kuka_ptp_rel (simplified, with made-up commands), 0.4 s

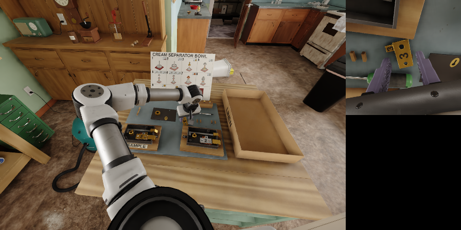R joints -29 101 103 111 99 72 94, 720 -192 50, 25 1 -97, -4 100 0, 43. Torso joints 641. Base. Camera 248 -17 612, 67 -14 -73, -21 -98 0

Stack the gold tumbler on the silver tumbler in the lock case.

PTP_REL {A1 0.54, A2 -1.66, A3 1.45, A4 -2.10, A5 -0.23, A6 -0.91, A7 2.63}
